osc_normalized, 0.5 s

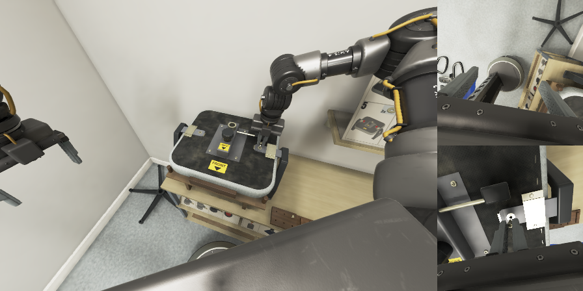R 474 -302 288, 0 0 -100, -56 -83 0, 10. L 377 313 453, -11 12 -99, 81 -57 -16, 110. Base. Head -15 50. Camera 124 -20 752, 62 -17 -77, -26 -97 0

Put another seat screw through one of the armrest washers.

[-0.013, -0.002, -0.059, -0.003, -0.014, -0.014, 1.00, 0.000, 0.000, 0.000, 0.000, 0.000, 0.000, -1.00, 0.000, 0.000, 0.000, 0.000, 0.000]
